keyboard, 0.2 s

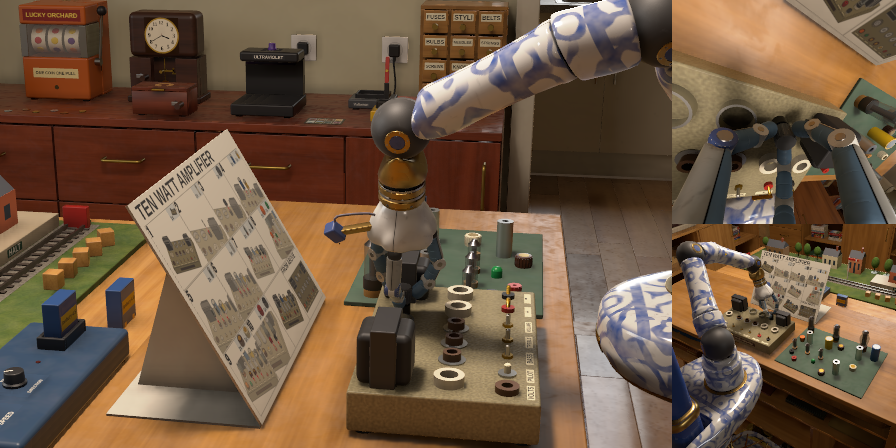R 91 505 1329, 4 95 30, 29 -30 91, 21, tips 0 -17 145, 16 10 146, -17 10 147. Base. Camera 594, 0 30 96, 100 0 0

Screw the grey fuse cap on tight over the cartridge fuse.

> r5 s1 q1 z4 thumb 0 -3 0 index 1 0 0 middle -3 1 0
